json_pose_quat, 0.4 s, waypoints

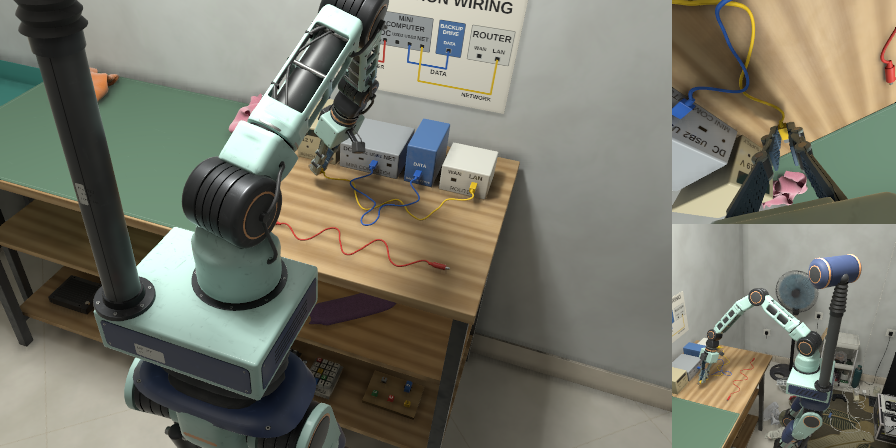R 620 104 64, 16 37 -91, -93 36 -2, 14. Base. Camera -594 -387 917, 74 27 -62, 36 -93 2
{"arm": {"position": [0.620, 0.104, 0.064], "rotation": [0.178, -0.557, 0.804, 0.109], "gripper": 0.014}, "base": [0.000, 0.000, 0.000]}

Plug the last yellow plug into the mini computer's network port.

{"arm": {"position": [0.625, 0.070, 0.084], "rotation": [0.196, -0.430, 0.878, 0.080], "gripper": 0.000}}
